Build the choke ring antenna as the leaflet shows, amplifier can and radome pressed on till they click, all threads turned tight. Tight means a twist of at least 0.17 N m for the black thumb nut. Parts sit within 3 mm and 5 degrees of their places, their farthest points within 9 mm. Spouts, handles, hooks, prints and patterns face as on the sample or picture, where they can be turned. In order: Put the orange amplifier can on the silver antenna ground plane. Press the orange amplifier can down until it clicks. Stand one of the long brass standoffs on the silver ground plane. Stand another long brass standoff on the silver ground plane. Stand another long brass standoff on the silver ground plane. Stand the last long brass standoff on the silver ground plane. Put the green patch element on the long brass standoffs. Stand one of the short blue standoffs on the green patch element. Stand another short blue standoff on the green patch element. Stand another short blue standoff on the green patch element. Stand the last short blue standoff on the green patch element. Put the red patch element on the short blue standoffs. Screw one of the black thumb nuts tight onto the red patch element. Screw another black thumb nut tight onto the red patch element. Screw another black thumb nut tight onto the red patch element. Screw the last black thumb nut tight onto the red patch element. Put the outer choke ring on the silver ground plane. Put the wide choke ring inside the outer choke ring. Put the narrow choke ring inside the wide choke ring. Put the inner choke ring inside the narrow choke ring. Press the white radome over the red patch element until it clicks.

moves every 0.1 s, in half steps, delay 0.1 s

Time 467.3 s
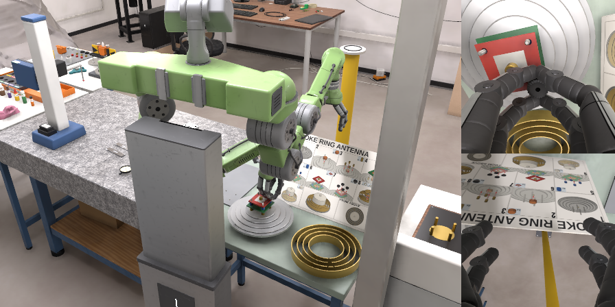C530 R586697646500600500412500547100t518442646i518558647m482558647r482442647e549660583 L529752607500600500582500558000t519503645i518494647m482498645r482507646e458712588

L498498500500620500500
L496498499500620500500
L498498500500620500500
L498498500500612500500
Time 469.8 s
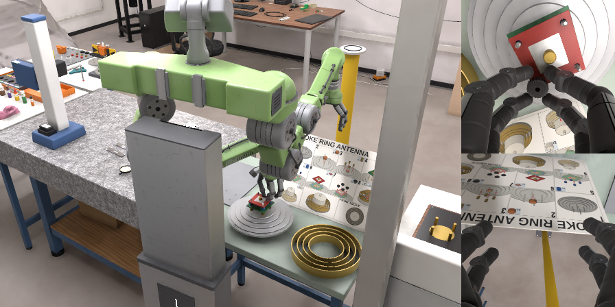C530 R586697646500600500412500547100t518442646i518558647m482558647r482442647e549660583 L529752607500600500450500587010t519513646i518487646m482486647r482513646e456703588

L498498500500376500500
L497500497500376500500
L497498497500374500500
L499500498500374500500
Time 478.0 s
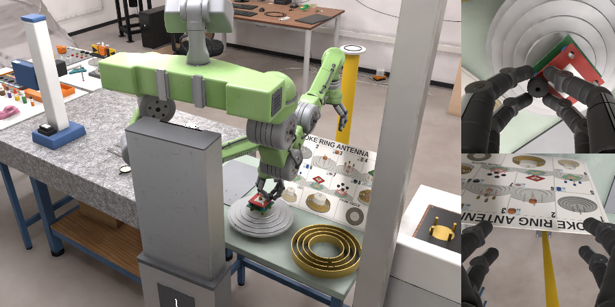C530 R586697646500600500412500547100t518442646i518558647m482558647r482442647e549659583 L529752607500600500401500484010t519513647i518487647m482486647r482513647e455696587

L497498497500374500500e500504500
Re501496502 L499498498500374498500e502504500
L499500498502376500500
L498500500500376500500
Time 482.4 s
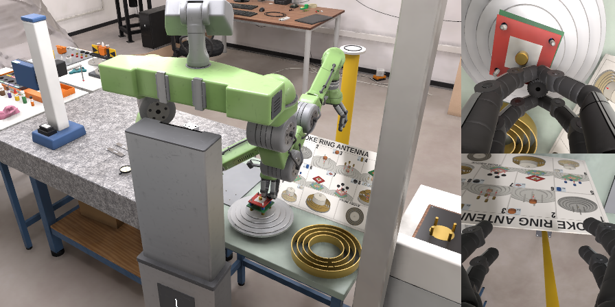C530 R586697646500600500412500547100t518442646i518558647m482558647r482442647e549659583 L529752607500600500543500590000t519504646i518494647m482495645r482505646e457708588

L498498500500624500500
L498498500500624500500e502506500
L498500500500622500500
L496500499500624500500
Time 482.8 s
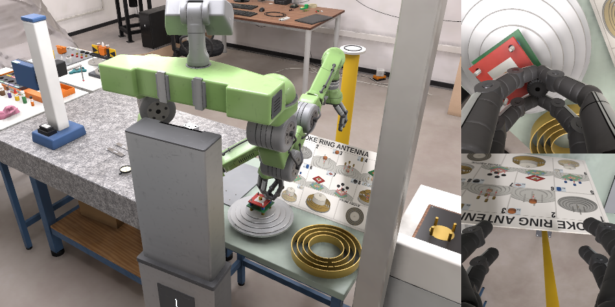C530 R586697646500600500412500547100t518442646i518558647m482558647r482442647e549659583 L529752607500600500597500525000t519504646i518494647m482495645r482505646e458711588

L498498500500624500500
L498498500500620500500
L498498500500584498500
L498498500500538498500
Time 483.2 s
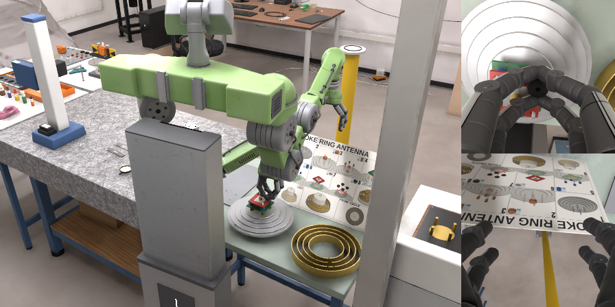C530 R586697646500600500412500547100t518442646i518558647m482558647r482442647e549659583 L529752607499600500583500445000t519504646i518494647m482495645r482505646e459714588

hold
hold
L498500500500496500500
L498498500500488500500t499482489i500529482m500525484r500473483
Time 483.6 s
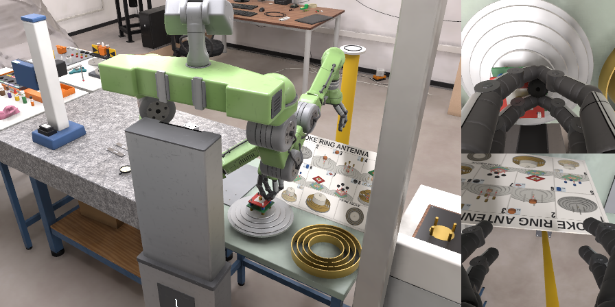C530 R586697646500600500412500547100t518442646i518558647m482558647r482442647e549659583 L529752607500600500578500438000t519504646i518494647m482495645r482505646e458715588

L498498500500448500500t499495496i500512493m500509495r500489494
L498500500500404500500t500507500i500496499m500494501r500505500
L498498500500380500500t500508501i500492500m500492501r500508501
L498498500500376500500r500508501
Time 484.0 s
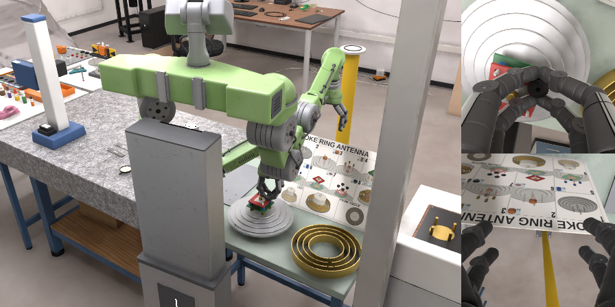C530 R586697646500600500412500547100t518442646i518558647m482558647r482442647e549659583 L529752607500600500598500479000t519508646i518494646m482492646r482506646e458713588

L498500500500376500500r500506501
L499500498500376500500
L499498498500376500500t500501500r500501500e494484499
L497498497500374500500
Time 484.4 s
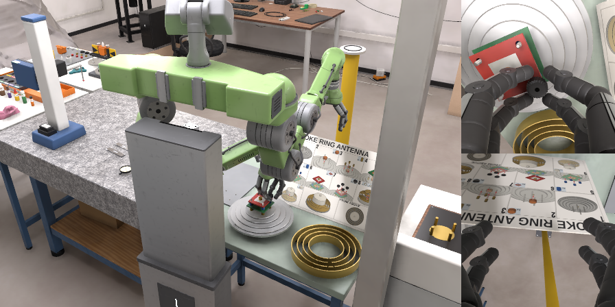C530 R586697646500600500412500547100t518442646i518558647m482558647r482442647e549659583 L529752607500600500579500562010t519513647i518487647m482487647r482513647e457708588

L496498499500376500500
L496500499500376500500
L498500500500376500500
L498500500500374500500e498486500
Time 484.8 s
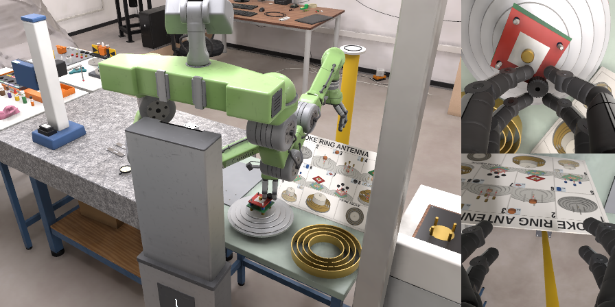C530 R586697646500600500412500547100t518442646i518558647m482558647r482442647e549659583 L529752607500600500503500600010t519513647i518487646m482487647r482513647e456704588

L498498500500374500500
L498498500502376500500
L499498498500376500500
L499498498500376500500
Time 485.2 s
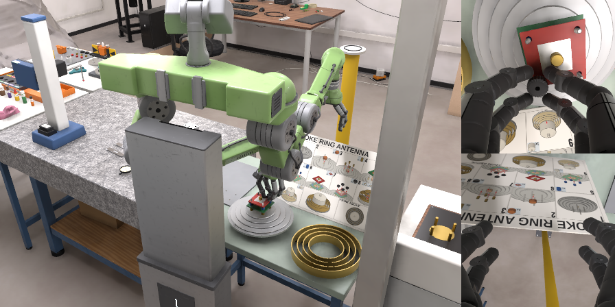C530 R586697646500600500412500547100t518442646i518558647m482558647r482442647e549659583 L529752607500600500425500566010t519513647i518487646m482487647r482513647e455701587

L496500499500376500500
L496500499500376500500e500492500
L498500500500374498500e500498500
L498498500502374500500e502500500
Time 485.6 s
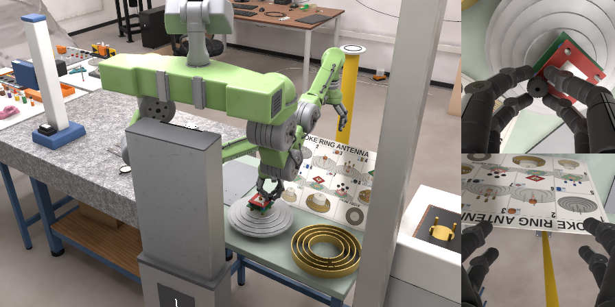C530 R586697646500600500412500547100t518442646i518558647m482558647r482442647e549659583 L529752607500600500400500495010t519513647i518487646m482487647r482513647e455697587

L499496498500376500500e502498500
L499498498500376500500e502502500
L498498500500374500500e500500500
L496500499500376500500e502502500
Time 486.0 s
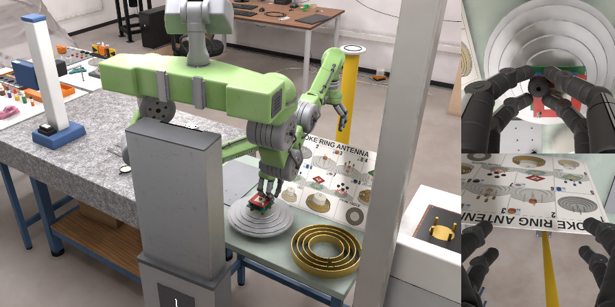C530 R586697646500600500412500547100t518442646i518558647m482558647r482442647e549659583 L529752607500600500449500414010t519513647i518487646m482487647r482513647e455697587

L499500498500376500500e500502500
L499500498502376500500e502500500
L498498500502374500500
L498498500500382500500e500490500
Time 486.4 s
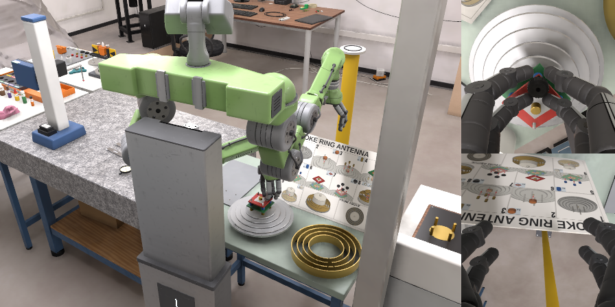C530 R586697646500600500412500547100t518442646i518558647m482558647r482442647e549659583 L529752607499600500534500406010t519513647i518487646m482487647r482513647e455697587

L498498500500424498500
L499498498500468498500
L497500497
hold
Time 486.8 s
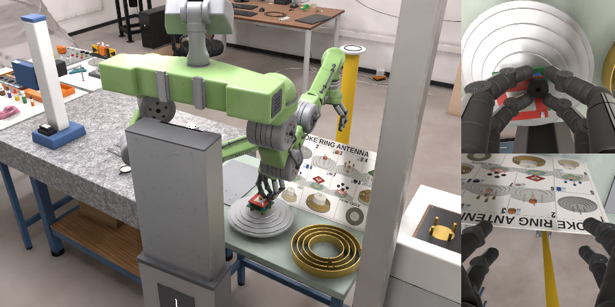C530 R586697646500600500412500547100t518442646i518558647m482558647r482442647e549659583 L529752607500600500572500431010t519513647i518487646m482487647r482513647e455695587

Lt500497500i500502500m500503500r500497500
Lt500494500i500505500m500504500r500495500
L498500500500502500500m500504500r500495500
L498498500t500494500i500505500m500505500r500495500
Lt500496500i500505500m500505500r500495500
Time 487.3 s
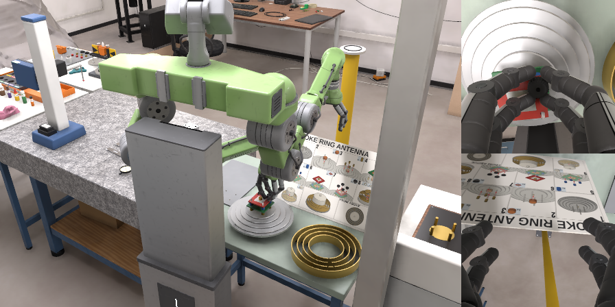C530 R586697646500600500412500547100t518442646i518558647m482558647r482442647e549659583 L529752607500600500572500430002t519508647i518490647m482490646r482509647e455696587

L498498500500502500500t500497500m500505500r500499500
L498500500500504500500t500493497i500510496m500509496r500490495
L498500500500510500500t500486493i500519490m500518491r500480490
L498498500500522500500i500518491
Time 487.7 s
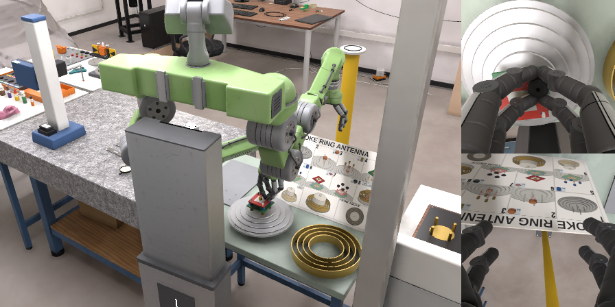C530 R586697646500600500412500547100t518442646i518558647m482558647r482442647e549659583 L529752607500600500570500429000t519506647i518493647m482494647r482508647e455696587

L498498500500558500500t500485492i500521489m500519490r500479489
L498498500500596500500t500483491i500524487m500522487r500476487
L498498500500618500500t500481489i500527484m500523486r500475485
L498498500500624500500t500479488i500530481m500527483r500472482
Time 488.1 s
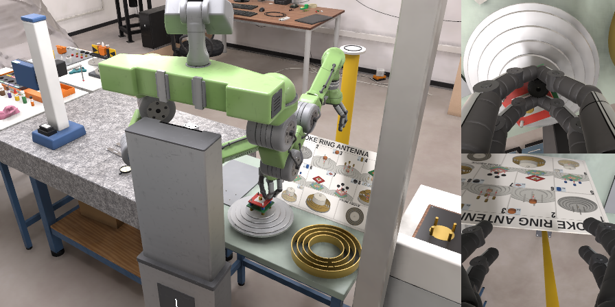C530 R586697646500600500412500547100t518442646i518558647m482558647r482442647e549659583 L529752607500600500539500408000t519504646i518494647m482496645r482504646e455697587

L499498498500624500500t500477486i500533478m500529480r500469479
L498498500500624498500t500476485i500534477m500531479r500467478
L498498500500624498500
L498498500500624500500i500532478
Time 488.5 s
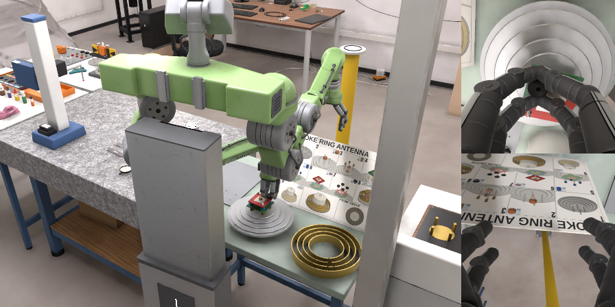C530 R586697646500600500412500547100t518442646i518558647m482558647r482442647e549659583 L529752607500600500454500411000t519502646i518495646m482496646r482505646e455700587

L499498498500622500500r500466477
L498500500500622500500
L498500500500622500500
L498500500500624500500
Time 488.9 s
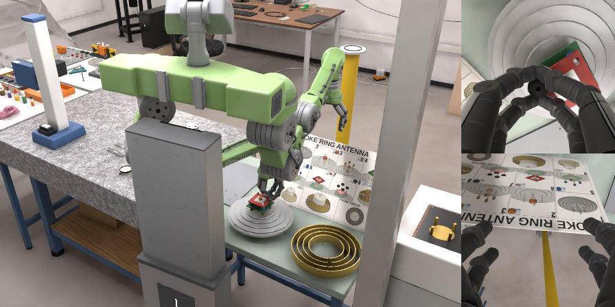C530 R586697646500600500412500547100t518442646i518558647m482558647r482442647e549659583 L529752607500600500406500467000t519503646i518494646m482496646r482505646e456703587

L496498499500624500500
L498498500500624500500t499478486
L498500500500622500500
L498498500502624500500
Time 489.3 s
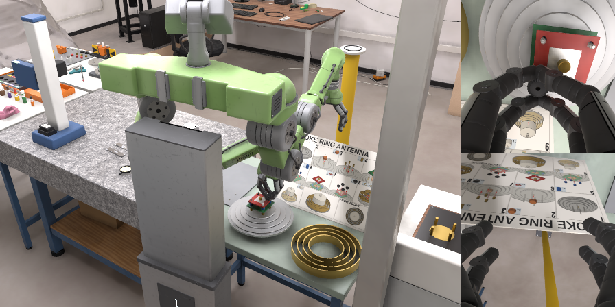C530 R586697646500600500412500547100t518442646i518558647m482558647r482442647e549659583 L529752607500600500420500560000t519502646i518494646m482496646r482505646e456707588

L496498499502624500500
L498500500500624500500i500535477
L498500500500624500500
L498498500500624500500
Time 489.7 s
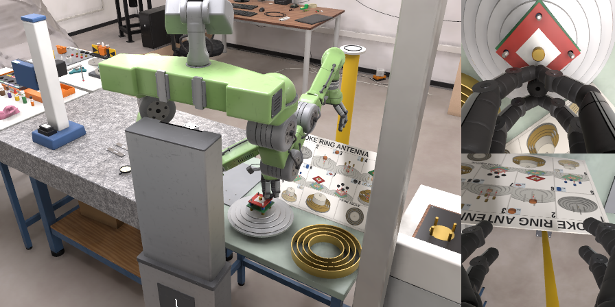C530 R586697646500600500412500547100t518442646i518558647m482558647r482442647e549659583 L529752607500600500494500600000t519502646i518493647m482496646r482505646e457710588

L496498499500622500500e504504501
L498500500500622500500
Re501502502 L496500499500624500500e500498500
L496498499500624500500
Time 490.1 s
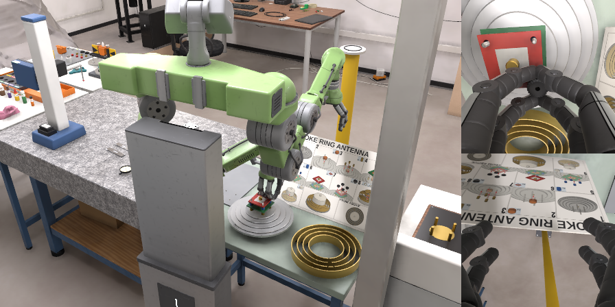C530 R586697646500600500412500547100t518442646i518558647m482558647r482442647e549659583 L529752607500600500572500569000t519502646i518493647m482496646r482505646e458712588

L496498499500624500500
L498500500500624498500
L498500500500622498500
L498498500500614500500
